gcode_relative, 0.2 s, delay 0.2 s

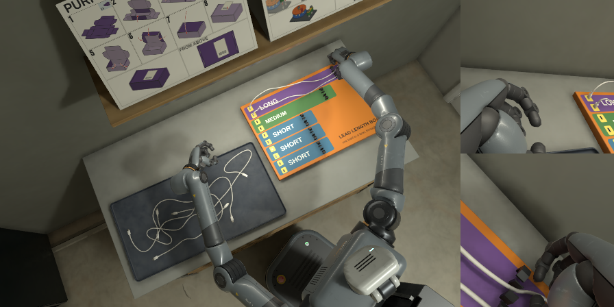R 543 -763 22, -6 -13 -99, 92 -39 0, 6, tips 17 30 108, 25 62 108, 6 44 75, -13 40 66. L 693 -87 117, -40 -65 -64, -90 39 17, 9, tips 17 -29 108, 26 -65 109, 6 -44 75, -13 -40 67. Base. Camera 325 154 1508, 22 -19 -96, -78 -62 -5

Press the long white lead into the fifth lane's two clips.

T1 G91 G1 X-0.1 Y0.2 Z-0.4 A0.0 B0.0 C0.0 S0.0
T1 M100 (thumb) 0.0 1.1 0.0
T1 M100 (index) -1.2 -2.6 -0.3
T2 G91 G1 X0.0 Y0.0 Z0.0 A0.0 B0.0 C0.0 S9.5
